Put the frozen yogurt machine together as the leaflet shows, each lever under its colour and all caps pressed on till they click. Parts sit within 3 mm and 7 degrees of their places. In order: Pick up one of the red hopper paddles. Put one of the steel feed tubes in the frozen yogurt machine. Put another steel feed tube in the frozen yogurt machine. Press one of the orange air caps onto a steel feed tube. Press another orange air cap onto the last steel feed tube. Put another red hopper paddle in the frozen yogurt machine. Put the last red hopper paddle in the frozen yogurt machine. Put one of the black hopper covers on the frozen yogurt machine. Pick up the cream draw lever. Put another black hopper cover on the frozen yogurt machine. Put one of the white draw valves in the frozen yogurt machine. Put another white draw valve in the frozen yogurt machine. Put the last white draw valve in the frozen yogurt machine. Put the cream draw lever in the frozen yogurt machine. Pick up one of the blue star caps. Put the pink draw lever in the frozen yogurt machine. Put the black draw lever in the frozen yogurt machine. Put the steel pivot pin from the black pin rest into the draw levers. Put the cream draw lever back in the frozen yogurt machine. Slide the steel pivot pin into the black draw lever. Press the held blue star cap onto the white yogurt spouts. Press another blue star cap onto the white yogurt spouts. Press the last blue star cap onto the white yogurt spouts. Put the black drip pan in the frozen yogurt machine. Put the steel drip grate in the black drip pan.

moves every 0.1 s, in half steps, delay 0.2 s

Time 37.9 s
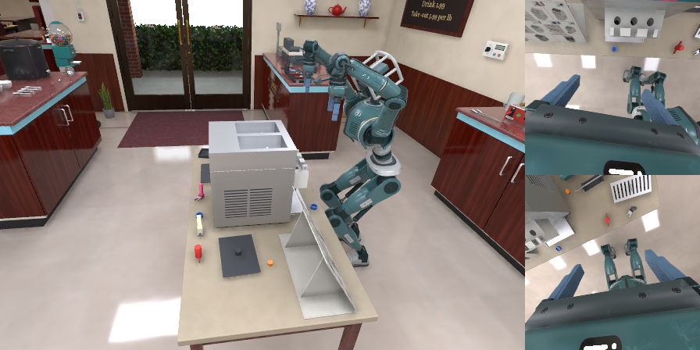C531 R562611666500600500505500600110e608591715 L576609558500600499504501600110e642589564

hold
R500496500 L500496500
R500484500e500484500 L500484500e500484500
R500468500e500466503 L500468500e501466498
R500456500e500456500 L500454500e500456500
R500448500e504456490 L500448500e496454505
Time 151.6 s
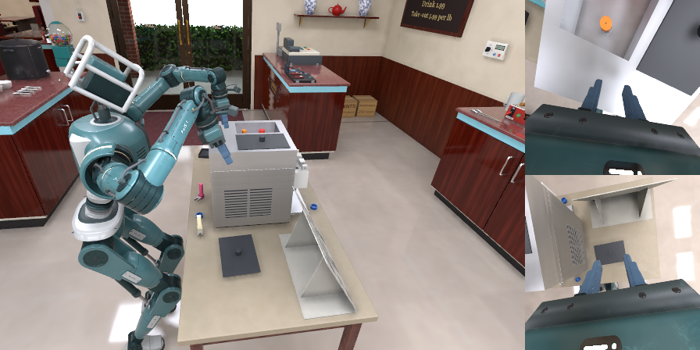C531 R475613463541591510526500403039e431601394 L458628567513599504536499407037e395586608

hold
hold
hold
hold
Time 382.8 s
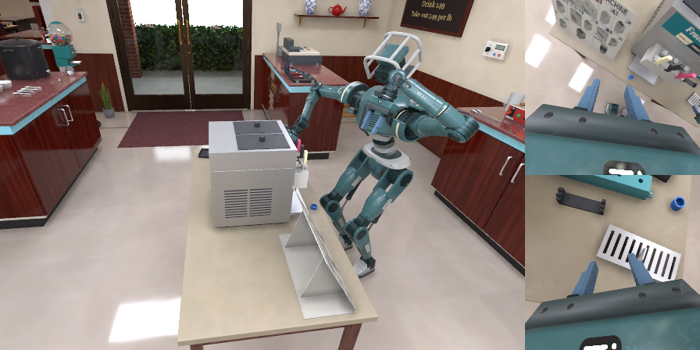C531 R535716689445583489457484589055e596634754 L607614530463591480452500588045e686600510

R493504566476552476500
R493504566479552479500
R493506566480552480500
R492506567481554479500
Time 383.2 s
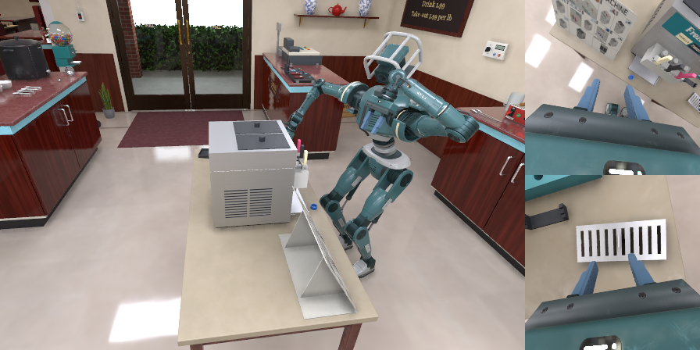C531 R533717704456589492495506600055e600629757 L607614530463591480452500588045e686600510

R492506567483556480500
R492504570486556480500
R493504573487556481500
R491504574489556482500
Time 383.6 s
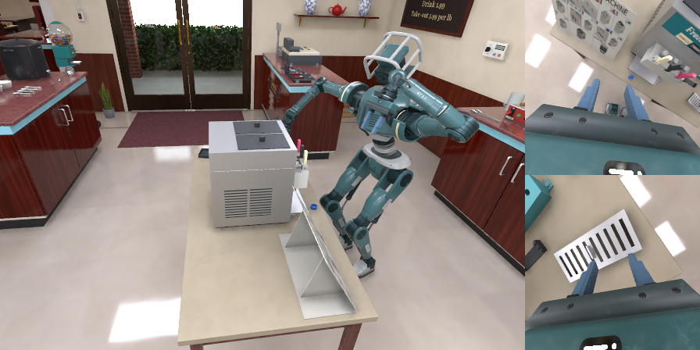C531 R531718719468595497537516591055e601627758 L607614530463591480452500588045e686600510

R490504576492558482500
R490504579493558483500
R489506583495558485500
R489506589497558485500
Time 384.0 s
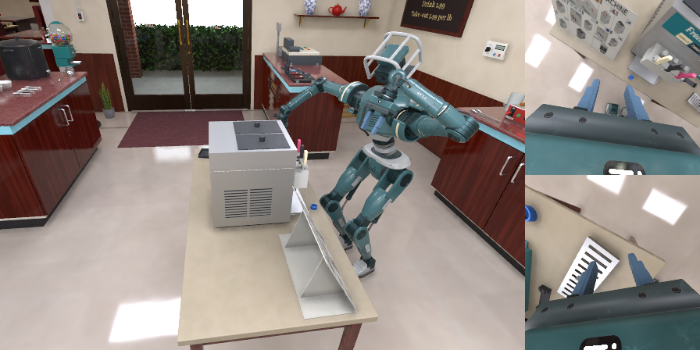C531 R528719736481598501575514565055e601627758 L607614530463591480452500588045e686600510

R488504590499556486500
R488502585500548487500
R490504573501540490500
R493504554502528494500
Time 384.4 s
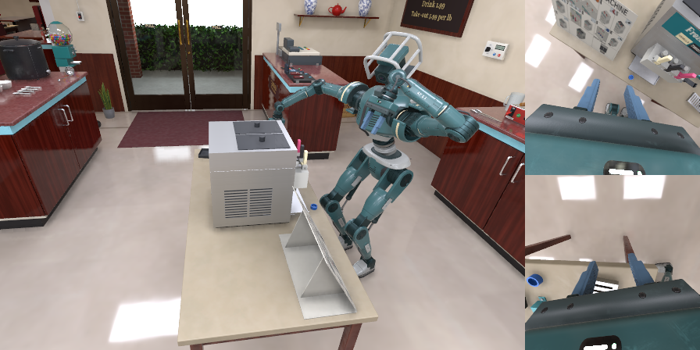C531 R526720753492600504594506533055e598630756 L607614530463591480452500588045e686600510

R495500536503516497500
R497500516501508498500
R498500506
hold
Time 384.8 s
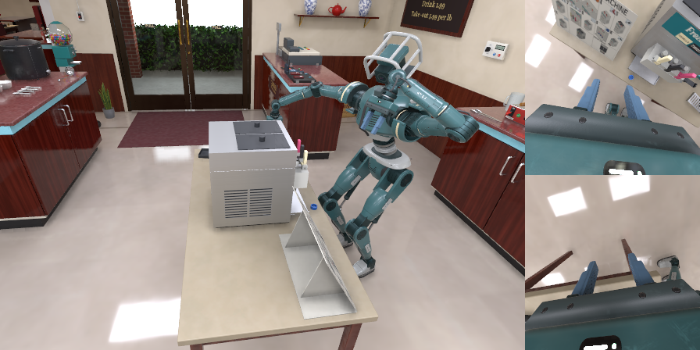C531 R525721763498600506599501514055e594634753 L607614530463591480452500588045e686600510

hold
B501500501
B506498510
B515494527
B524490544
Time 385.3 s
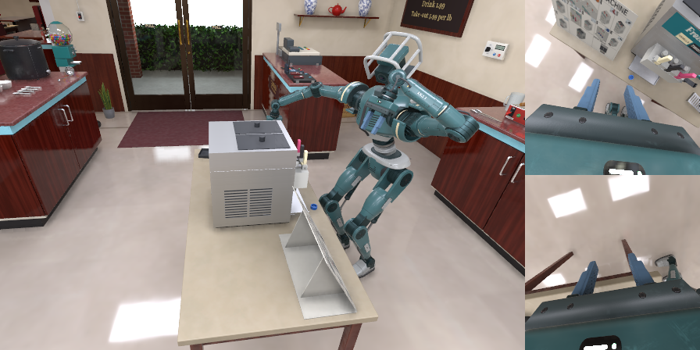C531 R524721763498600506599502514055e592634753 L607613529463591479452500588045e686600510

B531488556
B534487559
B532488556
B526490546
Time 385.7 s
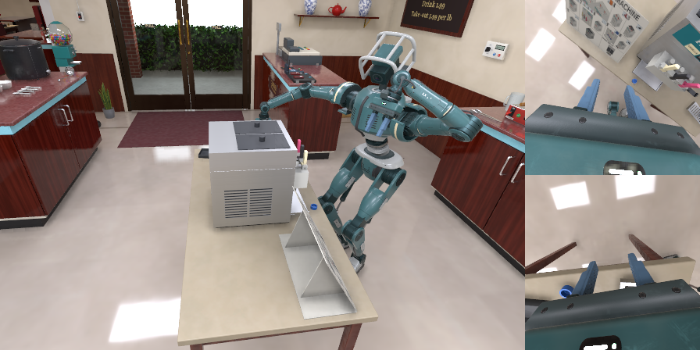C531 R496721741497600505596502528055e562634738 L612613521466591474440500580045e693600513

B516494530
B506498512
hold
hold
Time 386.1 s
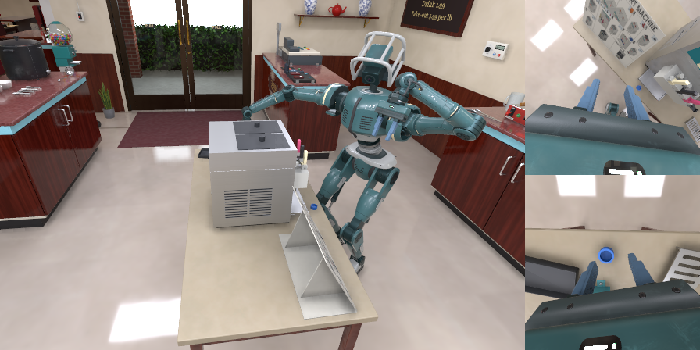C531 R475721719497600505592501539055e545635727 L615614514469591471431500573045e697600516

hold
hold
hold
R500502500
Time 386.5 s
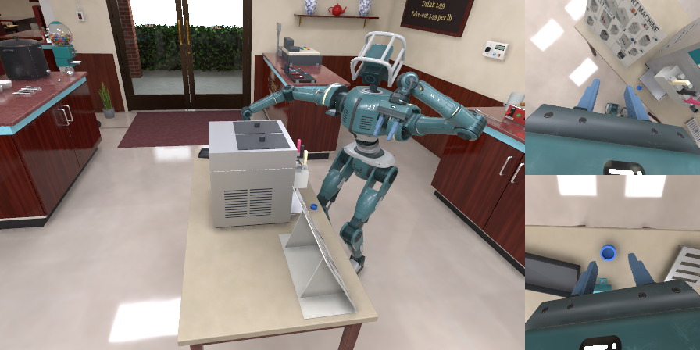C531 R475721719496600505592501539055e545634727 L616614514469591471431500573045e697600516

R493518499
R486534498501498498500
R487546500
R492548501
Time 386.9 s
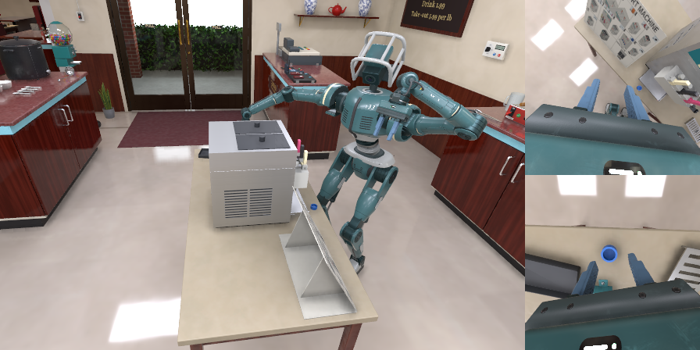C531 R474725718497600505592501540055e543638724 L616614514469591471431500573045e697600516

R496544502
R500534500
R500518500
hold
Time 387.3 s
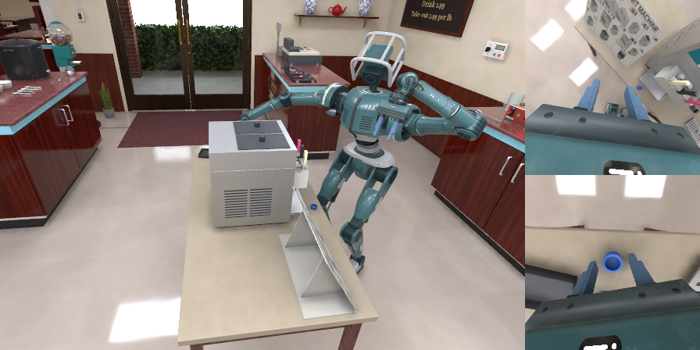C531 R473734719497600506592501540055e541644719 L616614514469591471431500573045e697600516

R500500500501500498500
R500498500501500498460
R500500500500500500460
R499500502500500500460
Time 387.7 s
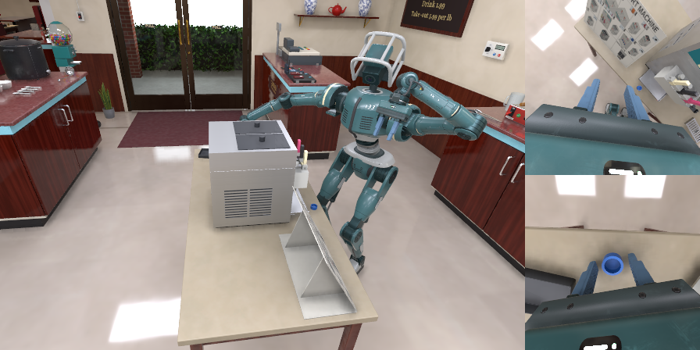C531 R473735718498600506592500540055e541644719 L616614514469591471431500573045e697600516

R500500500500500500460
R500500500500500500463
hold
hold
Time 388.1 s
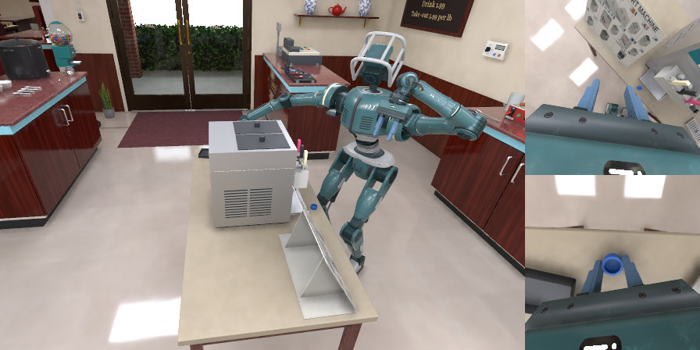C531 R473735719497600506592500540034e541644719 L616614514469591471431500573045e697600516

hold
R500486500 L487508497498508499500
R500468500 L471518496497518500500
R500444500 L455530509494530500500
R501428498 L444536525490542502511
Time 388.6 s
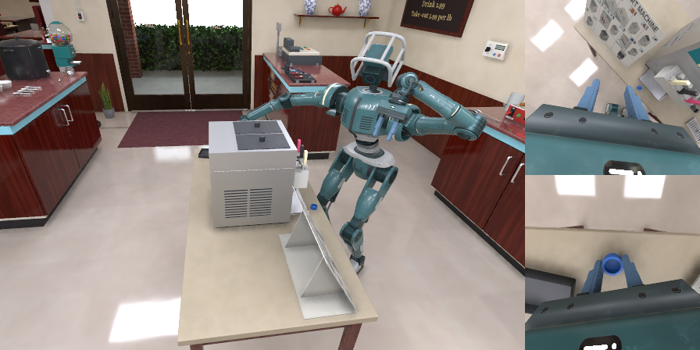C531 R473733719497600506592500540034e541642720 L614615514469591471434501576045e696600515

R500424500 L439538537487552502500
R500432500 L441536547485556503500
R502452501 L447536549482556506500
R500470500 L452534549479558506500e487502497
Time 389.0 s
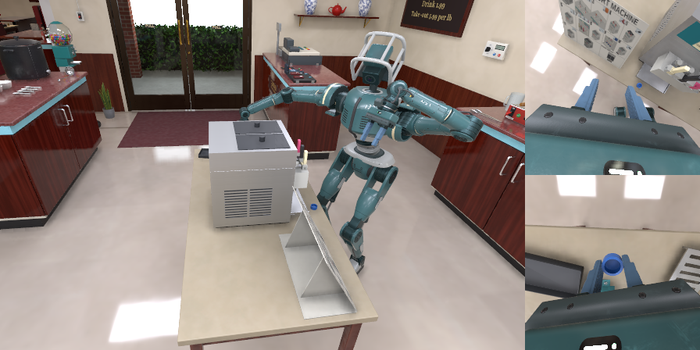C531 R473719719497600506592500540034e544636725 L603621519460589476458506591054e692601514

R501486498 L457534550479558506500
L461532548478556507500
R500500500 L464532545477554509500
L466534545475554510500
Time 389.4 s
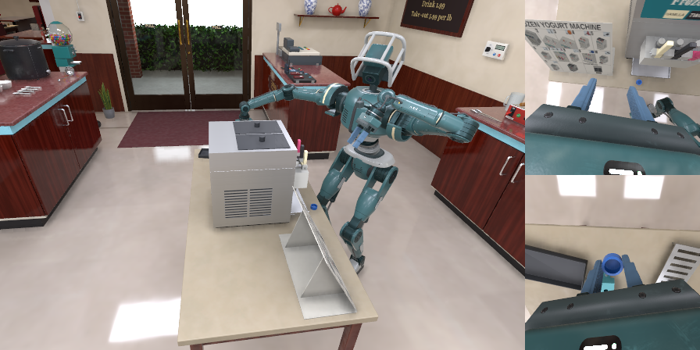C531 R473712719497600506592500540034e545633727 L591630531447583484505522597056e687603512

L469534545472552511500
L472534542472550511500
L472534542471550512500
L473534540470550514500e490510496
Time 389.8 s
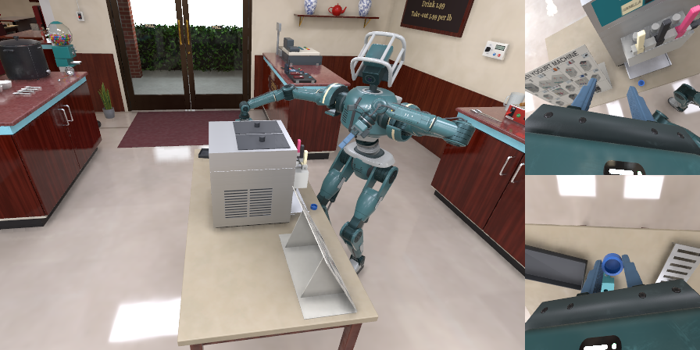C531 R473712719497600506592500540034e545633727 L584637541436577491539543581056e684606511

L476536540467550514500
L477536539466548515500
L479536537464546517500
L480538535463544518500
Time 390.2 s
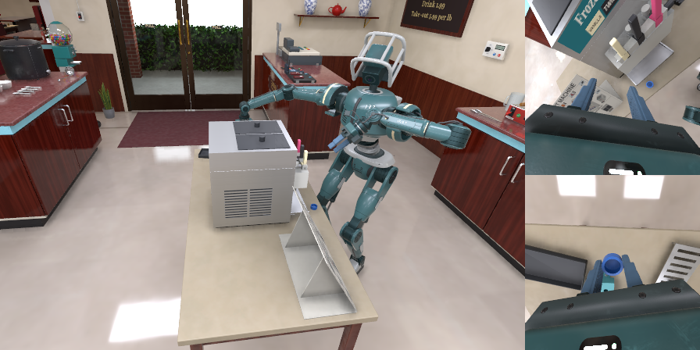C531 R473712719497600506592500540034e545633727 L579644549428570498558561554056e682608510

L481540537463542518500
L484540537463542518500
L486540535462540520500
L484544534459538523500
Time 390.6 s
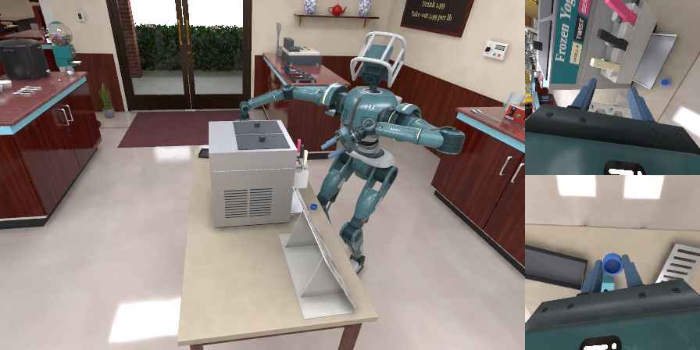C531 R473712719497600506592500540034e545633727 L574653558420559507560580508056e677615508

L486544535458538524500
L487544534458536524500
L489546531458534524500
L491548532456532526500
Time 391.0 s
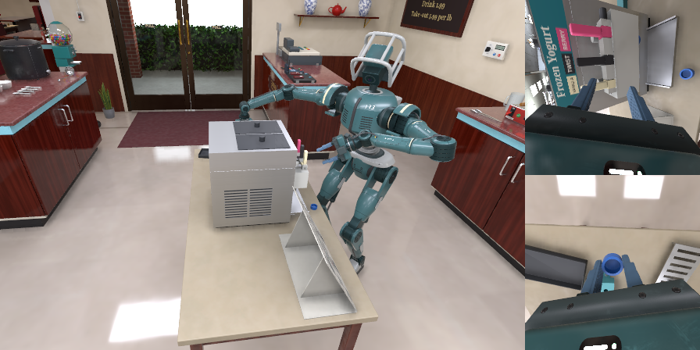C531 R473712719497600506592500540034e545633727 L571663566414548515541585466056e672624507

L492552530455530527500
L494552532457530529500e485552505
L495554530455528530500e487556509
L495558530455526530500e491566513
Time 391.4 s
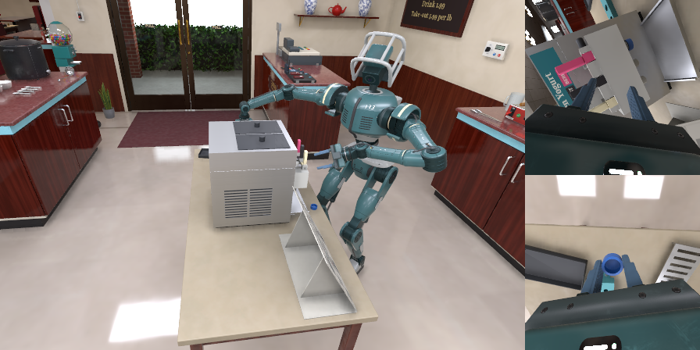C531 R473712719497600506592500540034e545633727 L569674573409536522513573433056e668635508

L498562530454524532500e497570516
L499564528454522532500
L502568528454520532500
L503570527456518533500
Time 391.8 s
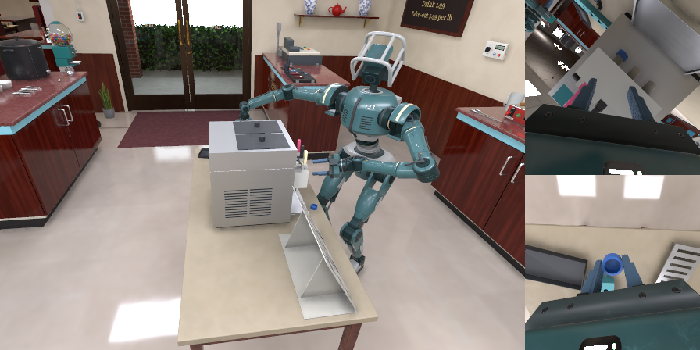C531 R473712719497600506592500540034e545633727 L568687579407524529484545412056e666650512

L504568522461516530500
L507560519469512524500e494542522
L507544514480508517500e490526515
L503530508487504512500
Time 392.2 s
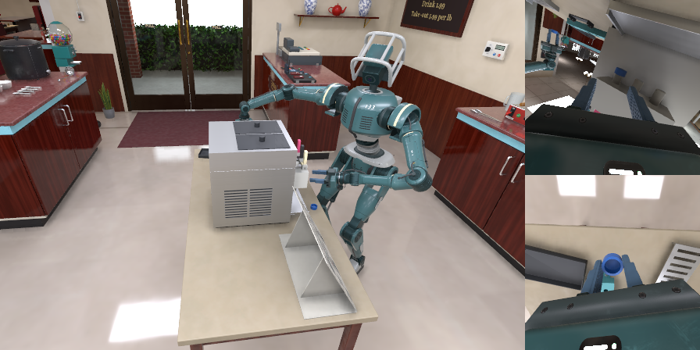C531 R473712719497600506592500540034e545633727 L568702585407512535467511406056e666663517

L502514504493502505500
L502504501
hold
hold
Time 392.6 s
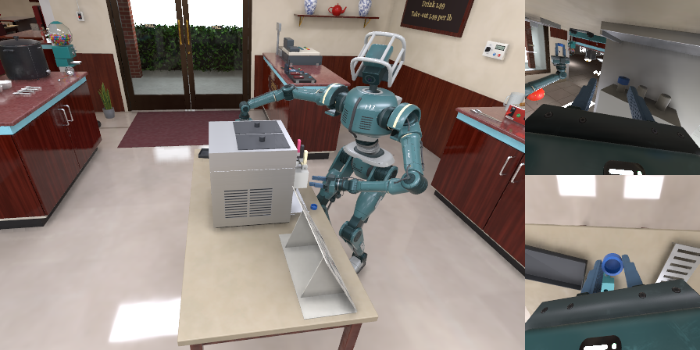C531 R473712719497600506592500540034e545633727 L569707586407509536464500407056e665665519

B499501500
B491505500
B478513500
B466520500
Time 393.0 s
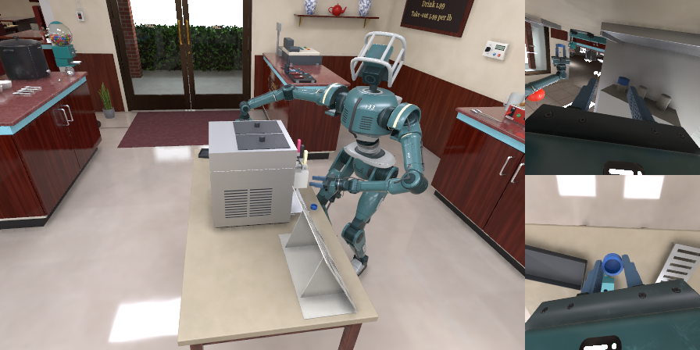C531 R474712719498600506592500540034e547633727 L570707586407509536464501407056e666665519

B461523500
B464521500
B474515500
B489506500
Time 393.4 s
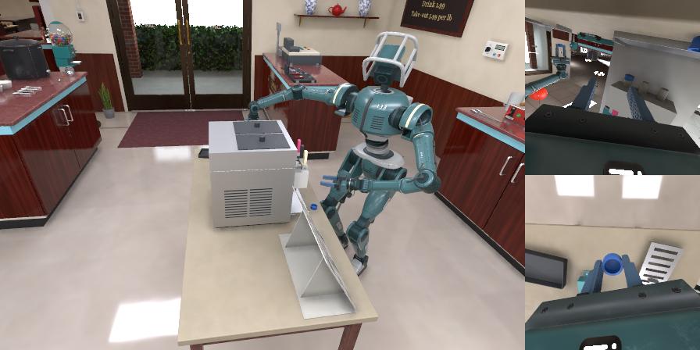C531 R490711721497600506592500540034e560633729 L586707589407509536464500407056e680665521

hold
L496502499500500500500
hold
hold
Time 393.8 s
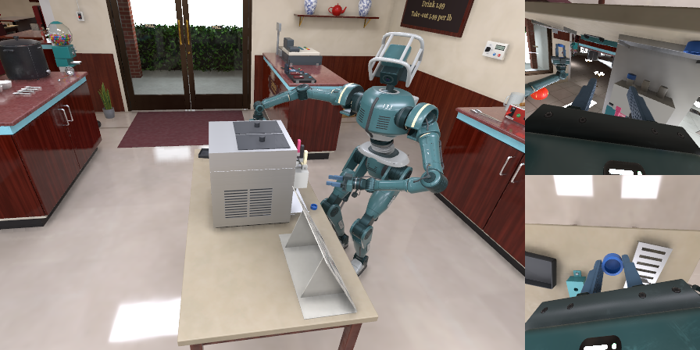C531 R495712722498600506592500540034e567633730 L591707589407509536464500407056e687665522

hold
hold
R509496487500496500500
R520492467500490500500
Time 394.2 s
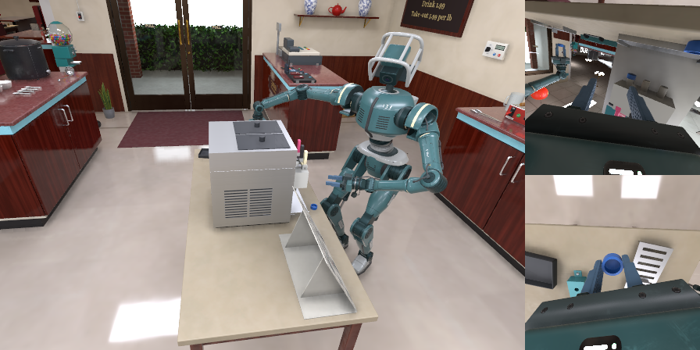C531 R495712722497600506592500540034e567633730 L591707589407509536464500407056e687665522

R537492442498478499500
R552492418500468497500
R562492403500458497500
R569494396498452496500
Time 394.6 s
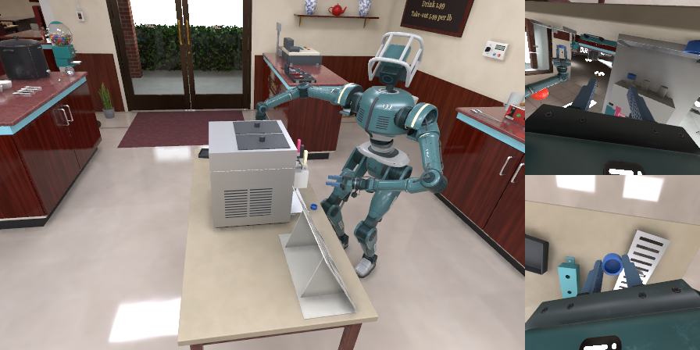C531 R503710710497600506584500554034e570629734 L591707589407509536464500407056e687665522

R571496390498446496500
R569498390498442496500
R567498392497438497500
R568500394497436497500
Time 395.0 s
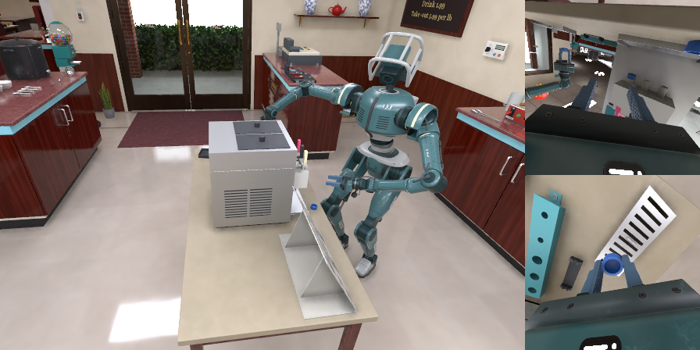C531 R518709686497600504556499583034e571629734 L591707589407509536464500407056e687665522

R565500397497436497500
R564500399498436499500
R562500400498438499500
R562502400498438499500e467534453
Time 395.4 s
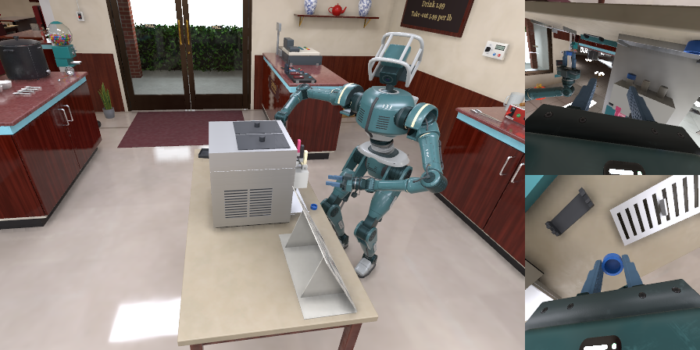C531 R533709664497600501511500599034e567634729 L591707589407509536464500407056e687665522

R562502400498436499500
R565500397497436500500
R566502396499438502500
R568502394499438502500
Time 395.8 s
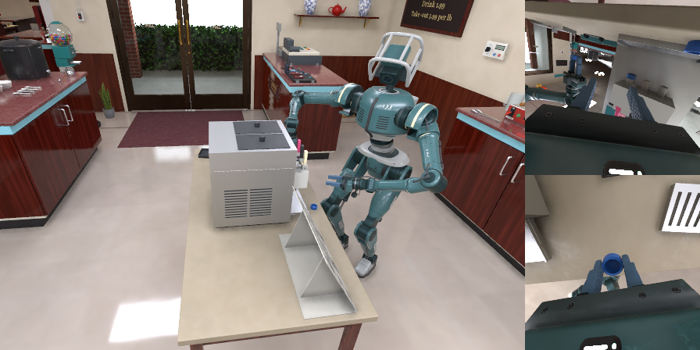C531 R548709642498600498463501593034e559643717 L591707589407509536464500407056e687665522

R569502393499440502500
R570502391499442502500e477534393
R567502392499446502500e482526389
R563502396499452502500
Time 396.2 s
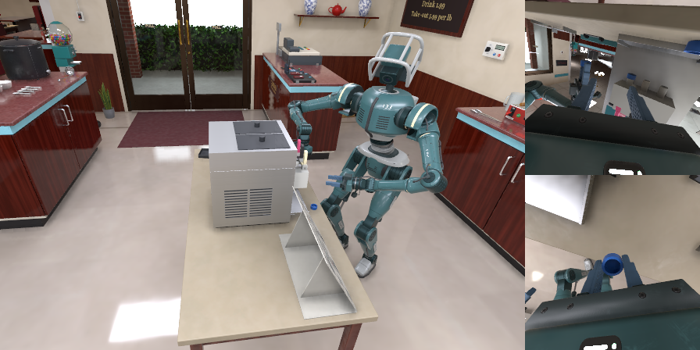C531 R563709618497600496425501566034e553652695 L591707589407509536464500407056e687665522

R559500408499462502500
R548500426497472500500
R535500448497482500500
R520500467499490502500
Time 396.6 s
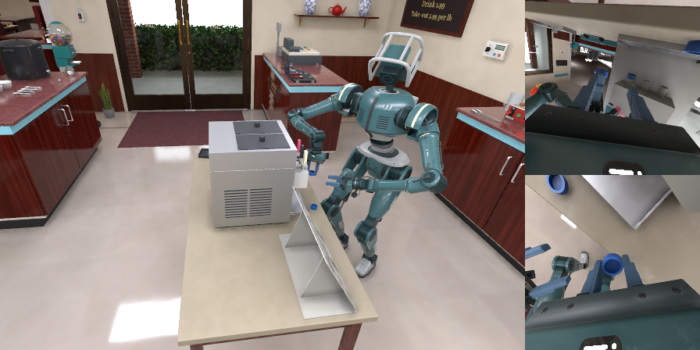C531 R576709598498600494409500541034e553657673 L591707589407509536464500407056e687665522

R509500484
R504500495500498500500
hold
hold
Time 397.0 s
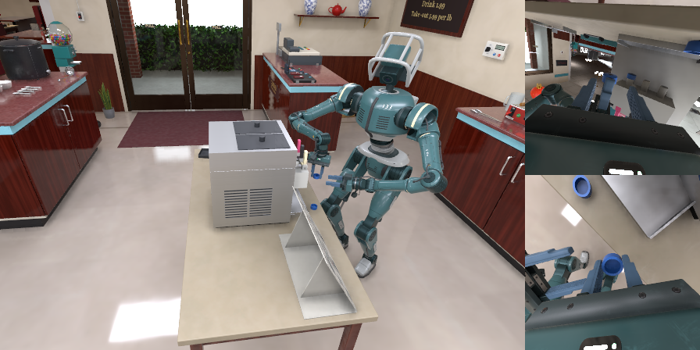C531 R579709594497600494407500537034e554658668 L591707589407509536464500407056e687665522

hold
L486496507
L471494515
L456494523
L449494525
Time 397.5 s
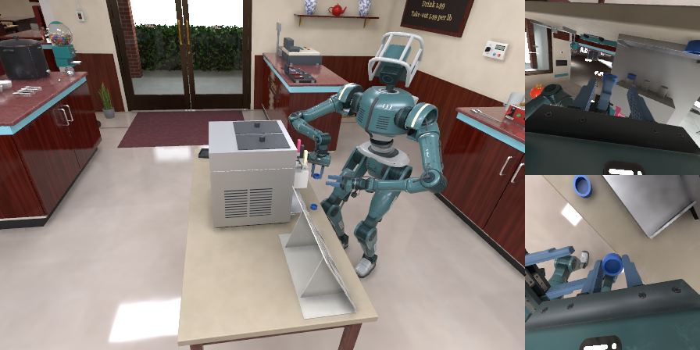C531 R579709594497600494407500536034e554658668 L590707590407509536464500407056e686665522

L453498523
L462502517
L470504511
L477502509
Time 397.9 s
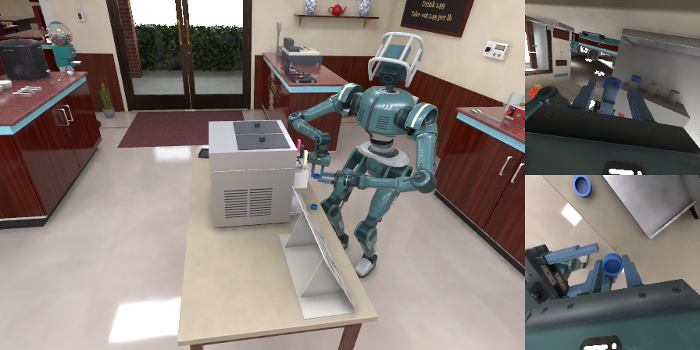C531 R579709594497600494407500537034e554658668 L579706595407508536464500407056e676669527

L486500507
hold
hold
L500500500500500500460
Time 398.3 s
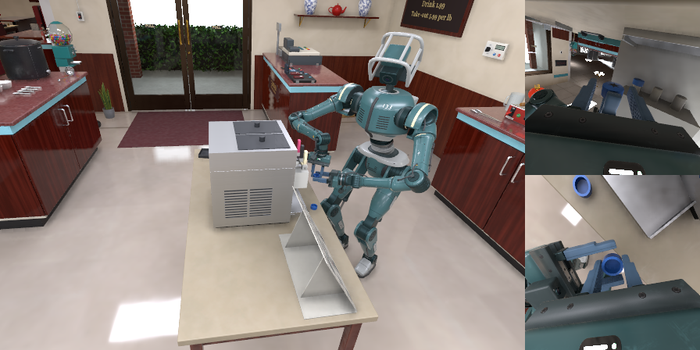C531 R579709594497600494407500537034e554658668 L575706597407509536464500407056e673670528

L500500500500500500460
L500500500500500500460
L500500500500500500460
L500500500500500500465
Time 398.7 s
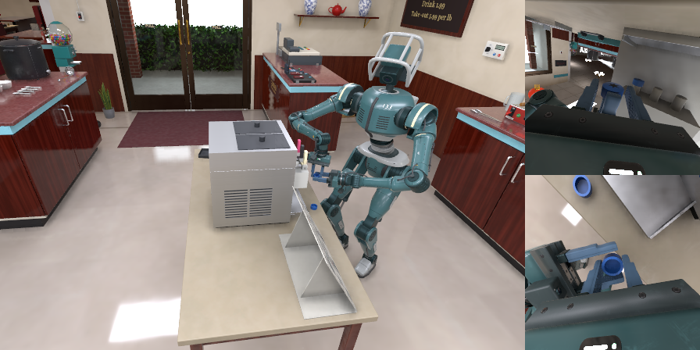C531 R579709594497600494407500537034e554658668 L575706597407509536464500407039e673670528

hold
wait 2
R500500500500500500514
R500500500500500500511
hold
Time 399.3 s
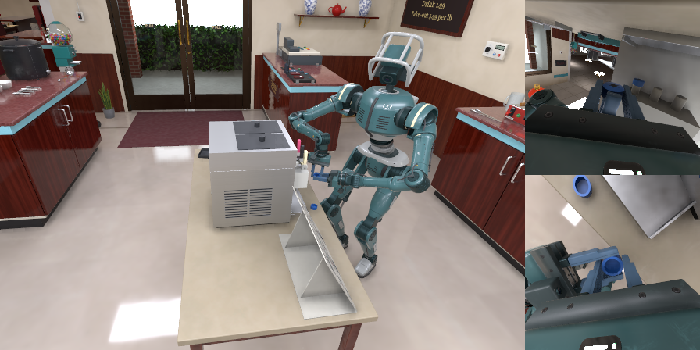C531 R579709594497600494407500537034e554658668 L575706597407509536464500407034e673670528

hold
R500490500
R500474500
R499452502
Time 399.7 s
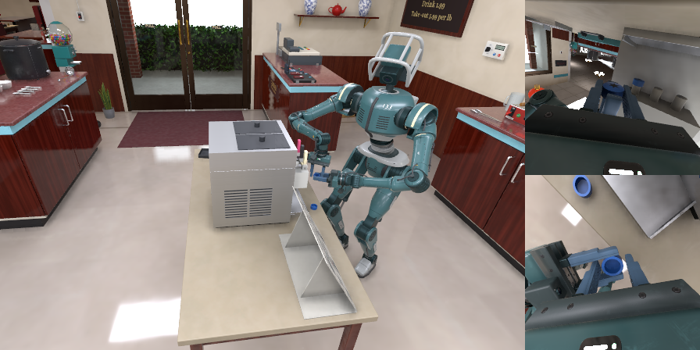C531 R579709594497600494407500537045e554657668 L575706597407509536464500407034e673670528

R495430506500502500500
R486412517497506503500 L494500495500498500500
R471402533496512505500e479448530 L479502487500494500500e486496501
R461398548493516508500e479436545 L460504473500488500500
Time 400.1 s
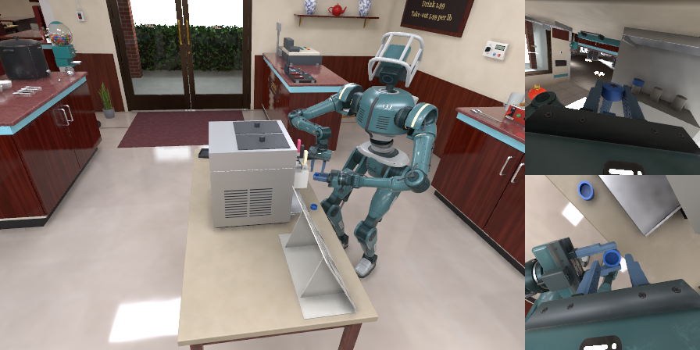C531 R578697595497600493407500538045e551652669 L575706597407509536464500407034e673670528

R456392554494522510500e479422558 L437508454498480499500
R454392556491524511500e485412566 L423512436498468499500
R452392556491526511500e494416569 L416518420499458502500
R452394556489526509500e502424571 L423522418499458502500
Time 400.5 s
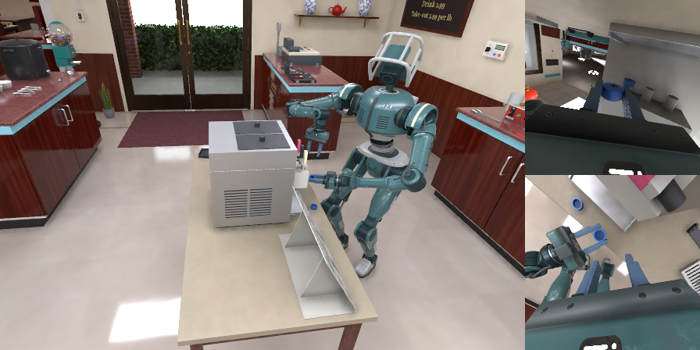C531 R569673605489599489414496550045e547635681 L564708589404509525475500403034e667670532

R452392556488526511500e511432567 L436524421500462500500
R452392559488528511500e515448566 L445518442500470500500
R452392559487526509500e522448564 L447502470500476500500
R450394557487524509500e524452561 L453492491500482500500
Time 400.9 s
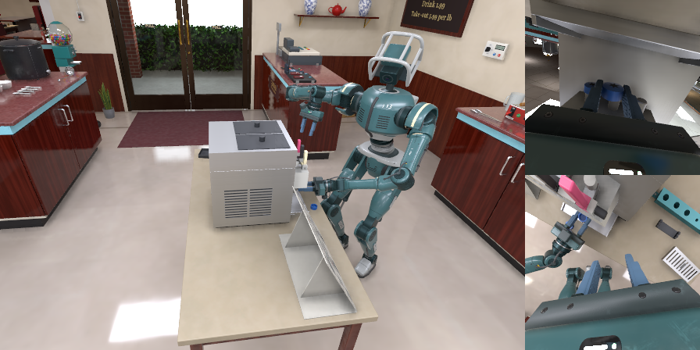C531 R559650618478596483426495567045e549621697 L548712572400508496504500400034e659674540

R452396559487522509500e528454556 L466490502498490499500
R457404553489520506500e523466541 L480492504500494500500
R464418545492514503500e519472530 L492494503500498500500
R471438533495510503500e516476524
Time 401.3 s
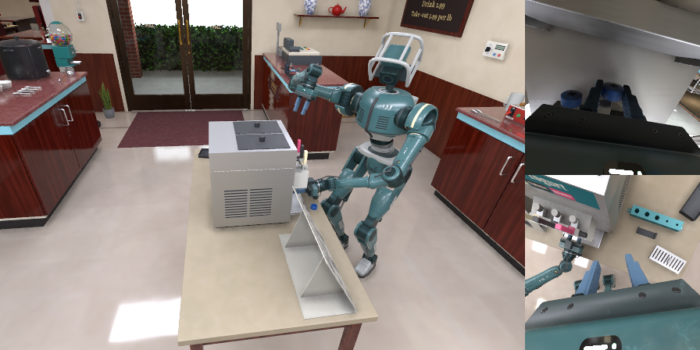C531 R548626630469592478439498579045e554611709 L539711570401508486514500401034e653674546

R480458523497506503500
R490476512
R496490505499502502500
hold
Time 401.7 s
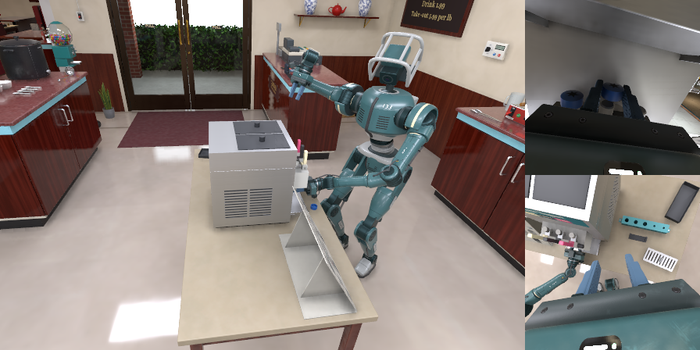C531 R542614637466591477444500583045e557607712 L539710571401508485515500401034e652674546

hold
hold
hold
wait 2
L499498502
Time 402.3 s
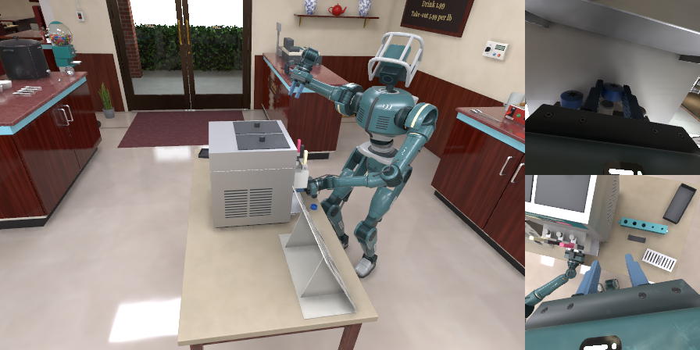C531 R542613637465591477445500583045e557607712 L539711571401508485515500401034e652674546

L497494503
L497490503503500500500
L497488503
L499490502
L499490502
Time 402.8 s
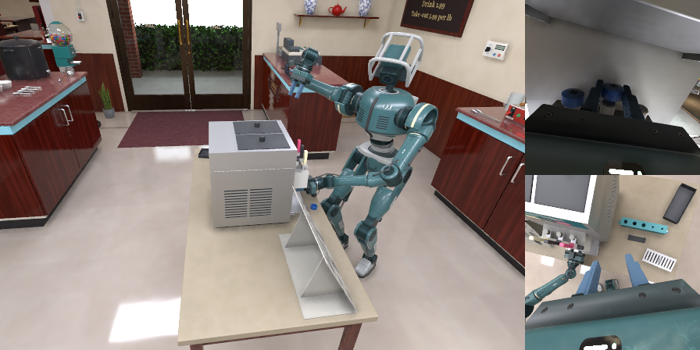C531 R542614637465591477445500583045e557607712 L538709571401509485515501401034e652674545

L500488500
L500488500
L498490499
L499490502
